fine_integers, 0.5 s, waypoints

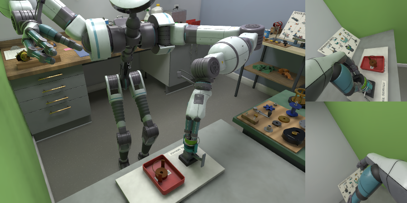R 595 -349 517, 57 73 -38, 82 -54 19, 119, tips 21 -14 152, 30 130 154, 6 130 155. L 723 47 174, 0 1 -100, -81 58 1, 25, tips 22 -36 153, 33 -81 155, 9 -80 154. Base. Camera 1271 -335 735, -78 31 -54, 37 93 0
59464,-34879,51671,-19854,-12303,-14631,11900,2135,-1358,15191,2991,12959,15360,578,13027,15451,72348,4739,17409,-14374,27891,135,2465,2196,-3554,15279,3331,-8086,15451,943,-8032,15405,0,0,0

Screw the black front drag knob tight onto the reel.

59495,-34884,51774,-19861,-12320,-14646,11900,2124,-1353,15192,2996,12954,15362,572,13022,15453,72471,4860,17420,-4685,31129,18,1016,2285,-5037,14896,3215,-7303,15255,913,-7279,15149,-9,2,3
